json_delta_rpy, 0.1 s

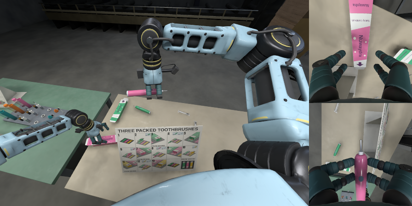R 417 -128 1248, -5 -1 -100, -97 26 5, 20, tips 19 -17 108, 19 19 108, -19 19 109, -19 -18 108. L 471 184 944, -4 -17 -98, 98 -22 0, 67, tips 19 42 131, 19 -42 131, -19 -41 131, -19 42 131. Base. Head -20 50. Camera 127 -26 1566, 60 -22 -77, -34 -94 0

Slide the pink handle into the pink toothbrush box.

{"right": {"position": {"x": 0.4, "y": -0.1, "z": 0.8}, "rotation": {"roll": 0.0, "pitch": 0.1, "yaw": -0.8}, "grip": 0.05}}
